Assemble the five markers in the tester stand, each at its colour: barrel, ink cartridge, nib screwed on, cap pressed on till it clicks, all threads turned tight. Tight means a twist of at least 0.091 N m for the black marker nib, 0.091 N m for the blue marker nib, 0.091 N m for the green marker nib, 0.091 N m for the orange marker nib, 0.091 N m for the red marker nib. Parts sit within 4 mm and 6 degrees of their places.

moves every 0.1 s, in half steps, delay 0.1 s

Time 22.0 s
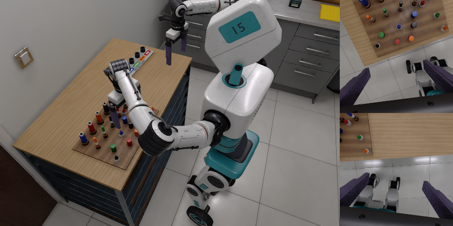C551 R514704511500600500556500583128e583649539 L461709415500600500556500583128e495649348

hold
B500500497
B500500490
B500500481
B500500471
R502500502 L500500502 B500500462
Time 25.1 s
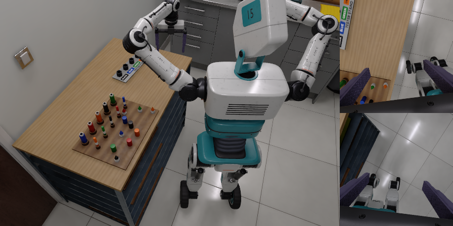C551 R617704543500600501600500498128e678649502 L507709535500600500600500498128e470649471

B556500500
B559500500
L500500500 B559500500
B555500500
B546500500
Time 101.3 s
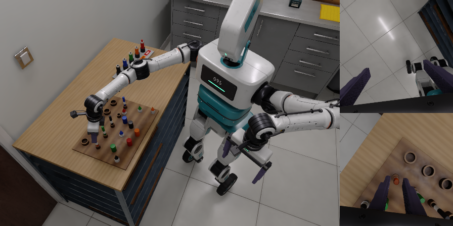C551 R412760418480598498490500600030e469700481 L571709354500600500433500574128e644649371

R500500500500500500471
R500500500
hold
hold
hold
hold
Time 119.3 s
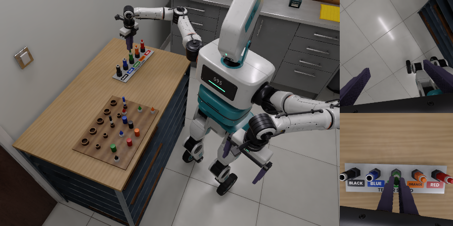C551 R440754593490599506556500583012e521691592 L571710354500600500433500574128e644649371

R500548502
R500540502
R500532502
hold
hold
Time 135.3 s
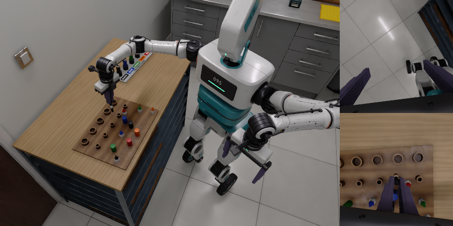C551 R425748477491599505556501583012e465701540 L571709354500600500433500574128e644649371

R495478605
R495480605
R495480605
R495480605
R496480603
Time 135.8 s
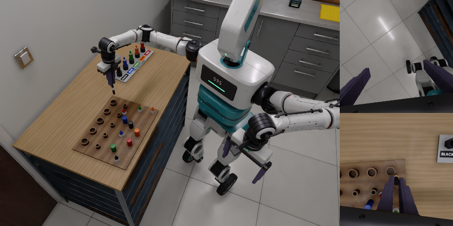C551 R424742506491599505556501583012e475697561 L571709354500600500433500574128e644649371

R496480603
R495478605
R495478605
R495480605
R495480605
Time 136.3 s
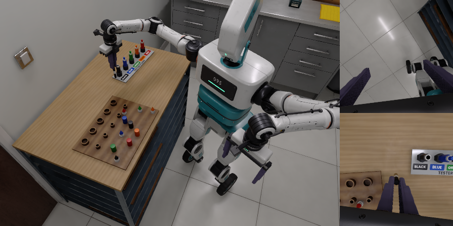C551 R423736535492600505556501583012e487695574 L571709354500600500433500574128e644649371

R494480603
R495486597
R496506569
R498524538
R499522514
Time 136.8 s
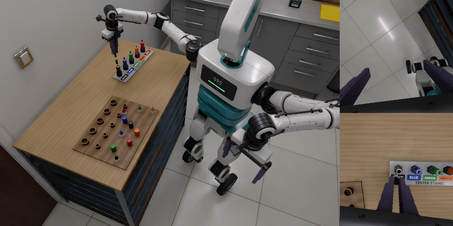C551 R423734558492600505556500583012e495693580 L571709354500600500433500574128e644649371

R500508502
hold
hold
R500506500502500500500
R500510500
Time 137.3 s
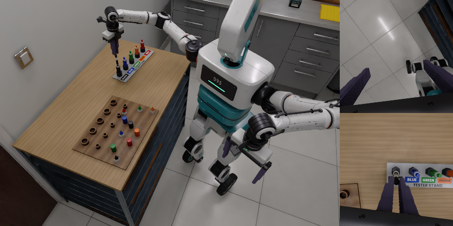C551 R423737559491599506556500583012e495693581 L571709354500600500433500574128e644649371

R500512500
R500512500
R500514500e502506502
R500518500500500502500
R498530498
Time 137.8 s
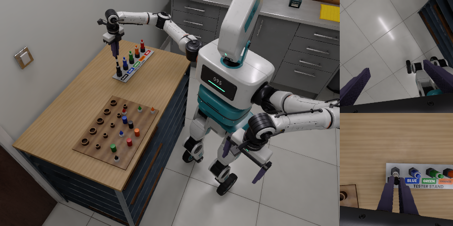C551 R422740559490599507556500583012e496693581 L571709354500600500433500574128e644649371

R500548500
R500566502
R500572502
R500562502
R502552502
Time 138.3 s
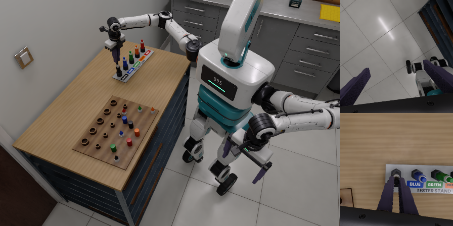C551 R422753559490599506556500583012e499693583 L571709354500600500433500574128e644649371

R500546502
R500544502
R500536502
R502528502
hold
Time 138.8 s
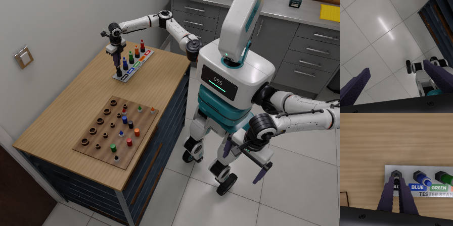C551 R422759559489599507556501583012e499692583 L571709354500600500433500574128e644649371

hold
R500514502
R500502502501500496513
R502500500
R502500500
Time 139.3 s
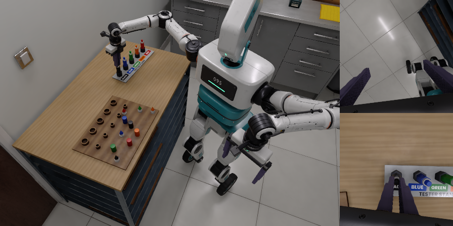C551 R422759559490599507556500583024e499692583 L571709354500600500433500574128e644649371

hold
R500496500500500500515
R500478498
R502460490500504500500e493506496
R509470465498518498500e484508491
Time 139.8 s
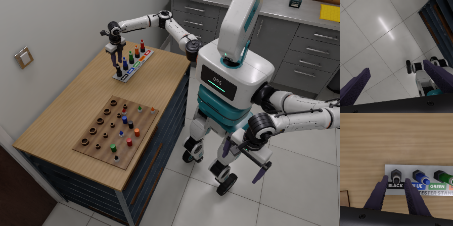C551 R423755559491599507557500582040e498693583 L571709354500600500433500574128e644649371

R514492440498530498500e480508488
R516506428498534498500
R517510426498534498500
R517510426496536497500
R517510426496536497500
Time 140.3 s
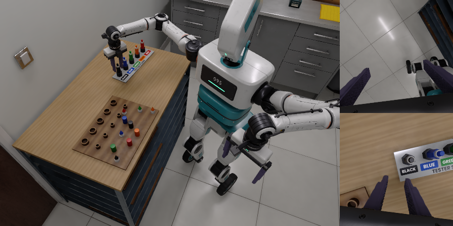C551 R427755540495600507580500560040e492694578 L571709354500600500433500574128e644649371

R516508428496536497500
R516508428496536499500
R516508428498536500500
R517508426498534500500
R517510426496534499500
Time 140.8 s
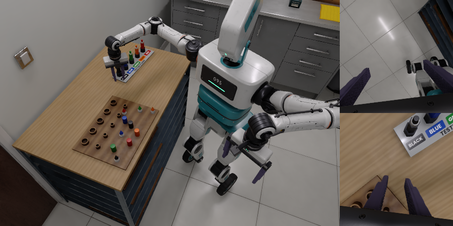C551 R431757520498600507595500530040e483696571 L571709354500600500433500574128e644649371

R516510428496536499500
R516508428496536499500
R517508426496536499500
R517508426496536501500
R515508425496536501500
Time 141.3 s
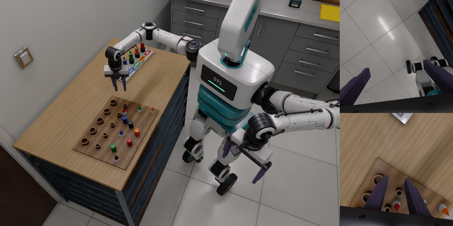C551 R436759499500600504600500497040e475699561 L571709354500600500433500574128e644649371

R515508425496534501500e473502460
R514510427496534501500e474504454
R516510428496536501500e476508455
R515516434498534500500
R509526453498524500500
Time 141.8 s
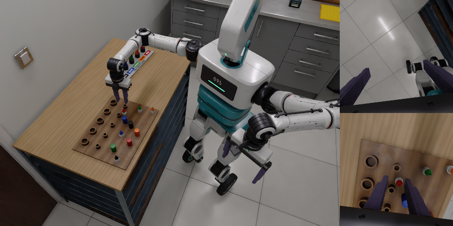C551 R440762479500600501593500464040e468701548 L571709354500600500433500574128e644649371

R505534475498512502500
R502522490
R500508498
R500502500500500500500
R500500502
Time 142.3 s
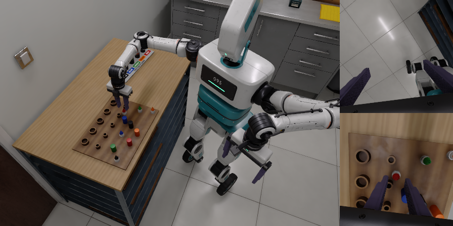C551 R440767476500600500591500459040e467703546 L571709354500600500433500574128e644649371

R500502502
R500516500
R500532500
R498546500
R500552502
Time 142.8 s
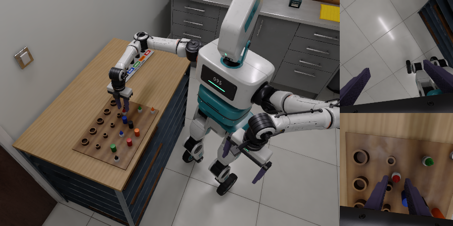C551 R440774476500600500591500459040e467705546 L571709354500600500433500574128e644649371

R500544500
R500530500
R500516500
hold
hold
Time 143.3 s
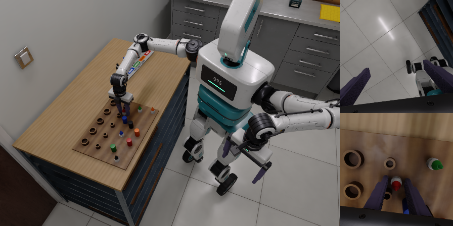C551 R440781476500600500591500459040e467707546 L571709354500600500433500574128e644649371

R500498500500500500480
hold
hold
hold
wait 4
R500476502
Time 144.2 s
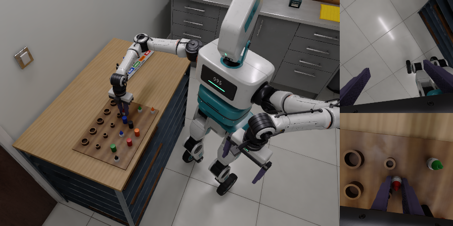C551 R440781476500600500591500459025e467707546 L571709354500600500433500574128e644649371

R500448508500498500500
R502430529500494500500
R506426552500488500500
R509442575500482498500
R510466592500478498500
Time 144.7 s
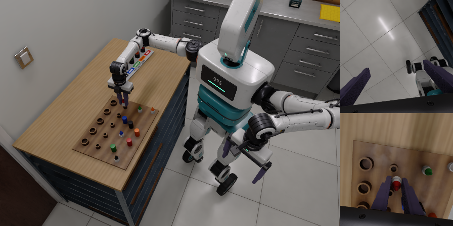C551 R441764487499600500595501467025e472701556 L571709354500600500433500574128e644649371

R510482602500476498500
R512490604500476498500
R512492604502476500500
R512492604502476500500
R510492604500476498500
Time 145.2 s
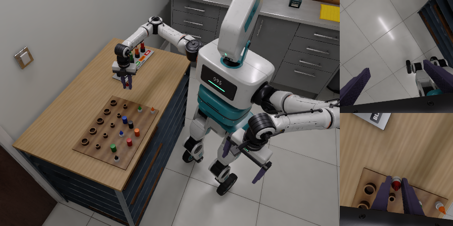C551 R445760515499600500599501490025e489694576 L571709354500600500433500574128e644649371

R510494604500476498500e571484551
R510492604502476500500e573490545
R512492604502476500500e568490536
R512492604502476500500
R510492604500474500500
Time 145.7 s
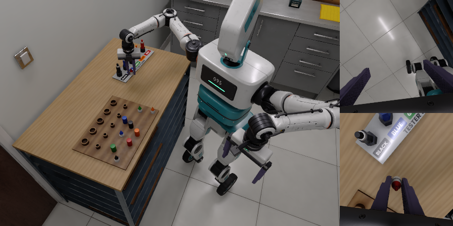C551 R448758544499600500599501513025e510690588 L571709354500600500433500574128e644649371

R510492604500474500500
R510492604502476498500
R512492604502476498500e545498511
R512492604502474500500e545506511
R510492604502474500500
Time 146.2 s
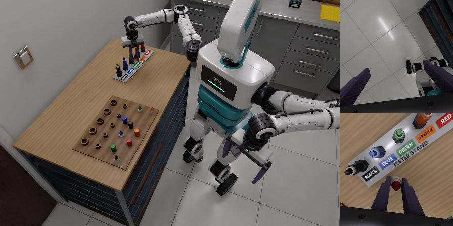C551 R451756573500600499593501536025e524689592 L571709354500600500433500574128e644649371

R510492604502476500500
R512492604502476500500
R510492604502476500500
R510492604502474500500e506504501
R510492604502474500500e500506500
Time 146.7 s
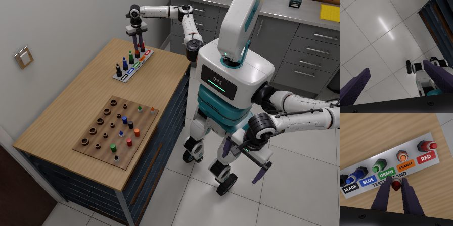C551 R454754602499600499583501556025e529689593 L571709354500600500433500574128e644649371

R510492604502476500500e488506500
R509492598502476500500
R507494577502480500500
R504496554502486500500
R500500529
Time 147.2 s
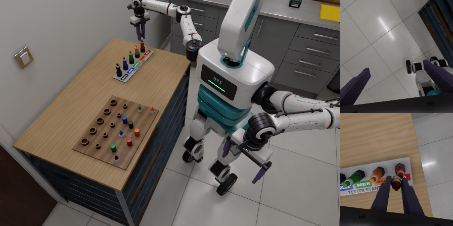C551 R457752625499600499570501571025e525689592 L571709354500600500433500574128e644649371

R500504508
R500506500
hold
R498502500
hold
hold
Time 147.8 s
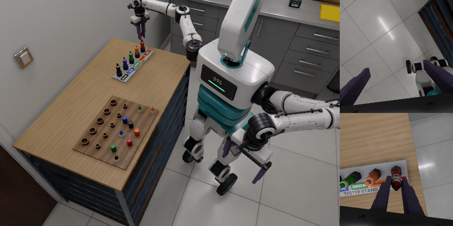C551 R457753626499600500570501572025e525690592 L571709354500600500433500574128e644649371

hold
R500506498
R500512498
R502516500
R502516500
R500516500
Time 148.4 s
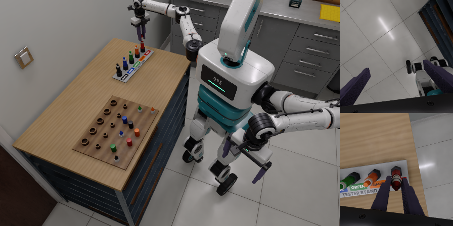C551 R457756626499600500570501572025e525691592 L571709354500600500433500574128e644649371

R500518500
R498516500
R500510500
R500506500
R500504500
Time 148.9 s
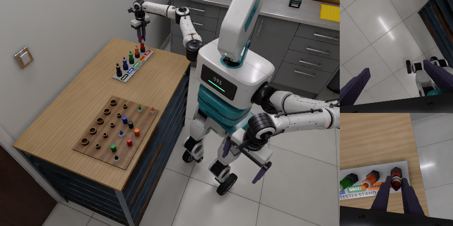C551 R457760626499600500570501572025e525692593 L571709354500600500433500574128e644649371

hold
hold
R500502500500548500500
R500500500500598500500e500498500
R500500500500614500500
R500500500500614500500e500500500
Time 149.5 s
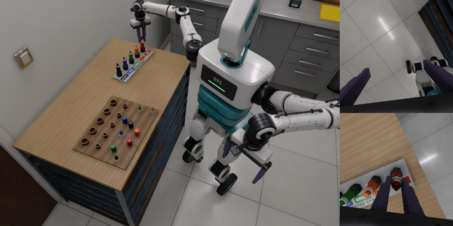C551 R457760626499600500595501532025e525691592 L571710354500600500433500574128e644649371

R500500500500614500500
R500500500500614500500
R500500500500616500500e498498500
R502500500500616500500
R500500500500614500500
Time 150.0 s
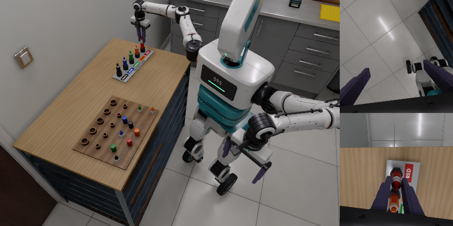C551 R457760626500600501572500431025e525690592 L571709354500600500433500574128e644649371

R500500500500614500500e496494499
R500500500500616500500
R500500500500616500500e498498500
R500500500500616500500
R500500500500616500500
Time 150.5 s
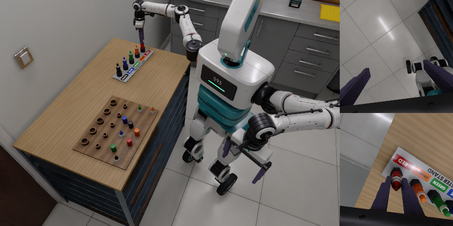C551 R457760626500600500472500404025e524689592 L571709354500600500433500574128e644649371

R500500500500614500500e498496500
R500500500500614500500
R500500500500616500500
R500500500500616500500e498496500
R500500500500616500500
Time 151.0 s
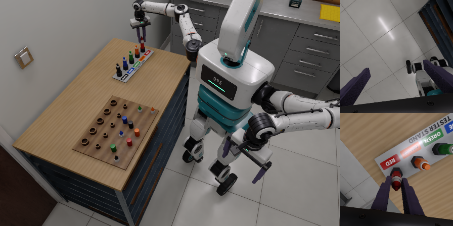C551 R457760626500600499402500481025e524687592 L571709354500600500433500574128e644649371

R500500500500616500500
R500500500500614500500e500496500
R500500500500614500500
R500500500500616500500
R500500500500616500500
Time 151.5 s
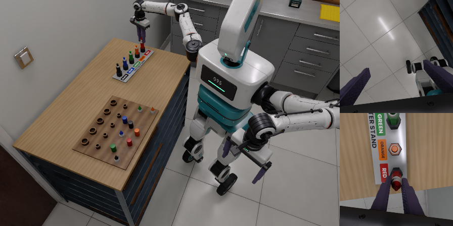C551 R457760626500600499438500578025e524685591 L571709354500600500433500574128e644649371

R500500500500614500500e500490498
R500500500500608500510
R500500500500568500509
R500500500500524500500
hold
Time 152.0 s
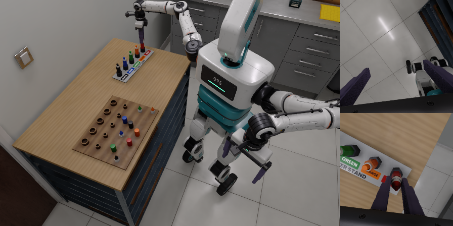C551 R457760626499600500517500598026e523682591 L571709354500600500433500574128e644649371

hold
hold
R500500500500492500500
R500500500500452500500
R500500500500412500500e504514503
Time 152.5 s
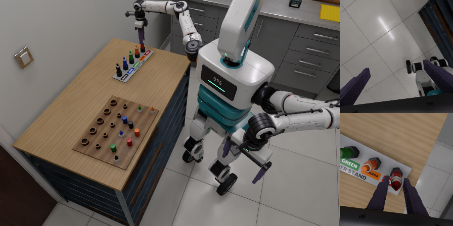C551 R457760626499600500511500599034e524683591 L571709354500600500433500574128e644649371

R500500500500394500500
R500500500500390500500
R500500500500390498500e496512501
R500500500500390500500
R500500500500390500500
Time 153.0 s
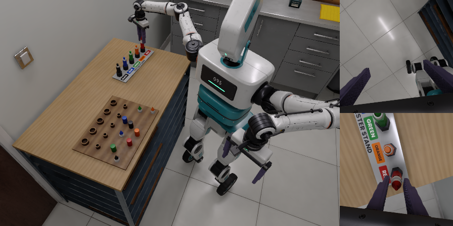C551 R457760626500600499422501562034e523686592 L571709354500600500433500574128e644649371

R502500500500390500500
R500500498500390500500e500508502
R500500500500390500500
R498500500500390500500e500512502
R500500500500390500500
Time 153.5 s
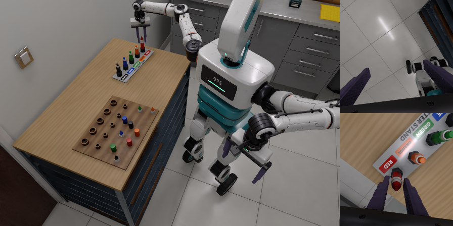C551 R457760626501600500407501464034e523688592 L571709354500600500433500574128e644649371

R500500500500390500500
R502500502500392500500
R500500500500392500500e506508501
R500500500500390500500
R500500500498390500500
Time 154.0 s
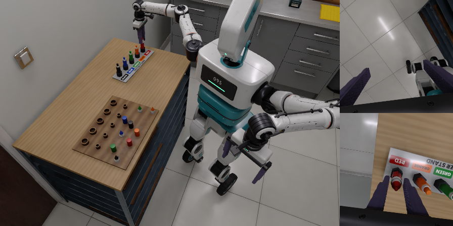C551 R457760626501600501484501401034e524689592 L571709354500600500433500574128e644649371

R500500500500390500500e502510502
R500500500500390500500
R500500500500390500500
R500500500500390500500
R500500500500390500500e500506502
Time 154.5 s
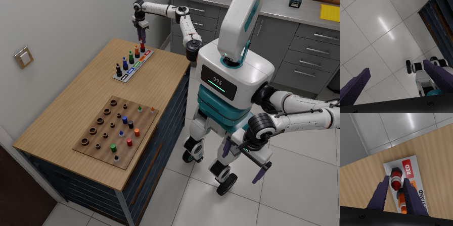C551 R457760626500600501578501437034e525690592 L571709354500600500433500574128e644649371

R500500502500390500500
R500500502500390500500
R500500500500390498500e498506500
R500500498500392498500
R500500498500390500500
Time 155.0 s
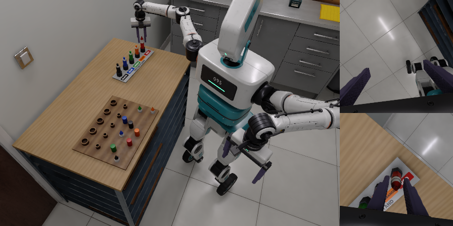C551 R457760626499600501594500535034e525692593 L571709354500600500433500574128e644649371

R500500500500398500486
R500500500500436500500e496504501
hold
hold
R500500500500500500500
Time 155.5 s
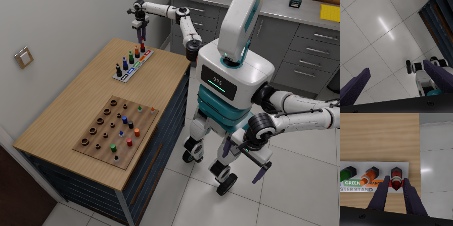C551 R457760626499600500558501582024e525692593 L571709354500600500433500574128e644649371

hold
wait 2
R500500500500546500500
R500500500500594500500e500498500
R500502500500610500500
R500502500500610500500
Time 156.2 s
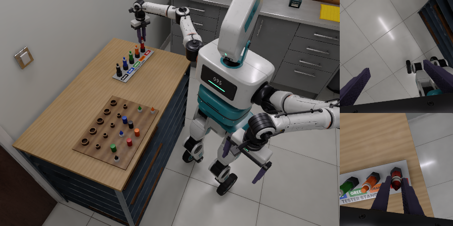C551 R457760626499600500587501549024e525692593 L571709354500600500433500574128e644649371

R500502500500608500500e500502500
R500502500500608500500
R500500500500610500500
R502500500500610500500
R502502500500610500500e500502500
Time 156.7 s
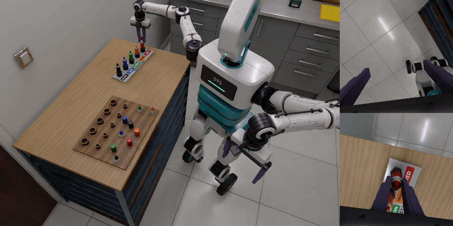C551 R457760626500600501586501449024e525690592 L571709354500600500433500574128e644649371

R502502500500610500500
R500502500500610500500
R500502500500610500500
R500500500500610500500e496498499
R500500500500610500500
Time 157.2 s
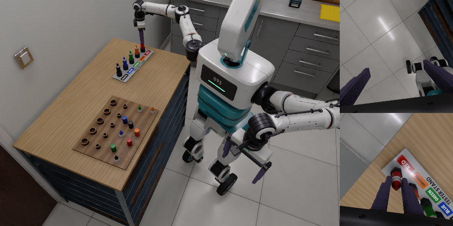C551 R457761626500600501500501400024e524690592 L571709354500600500433500574128e644649371

R500502500500610500500
R500502500500610500500e496494499
R500500500500610500500
R500500500500610500500e500500500
R500500500500610500500
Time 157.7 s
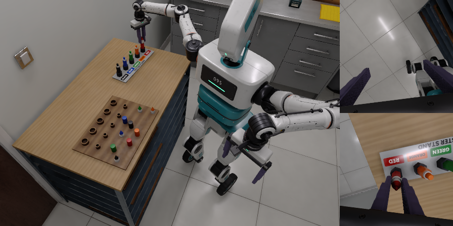C551 R457761626501600500413500450024e524688592 L571709354500600500433500574128e644649371

R500500500500610500500
R500500500500610500500
R500502500500610500500e498494500
R500500500500610500500
R500500500500610500500
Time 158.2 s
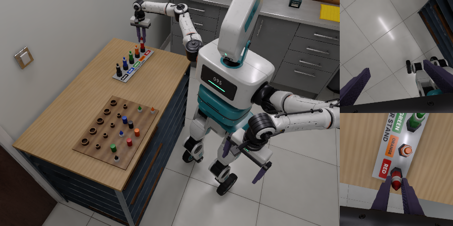C551 R457761626500600499413500550024e524686592 L571709354500600500433500574128e644649371

R500500500500610500500e500496500
R500500500500610500500
R500500500500610500500
R500500500500602500510
R500500500500564500509
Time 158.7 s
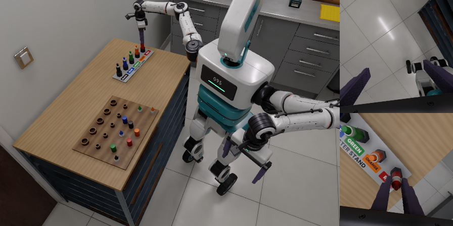C551 R457761626499600499499501600024e524683591 L571709354500600500433500574128e644649371

hold
R500500500500504500500
R500500500500492500500e500506502
R500500500500452500500e499514504
R498500500500412500500
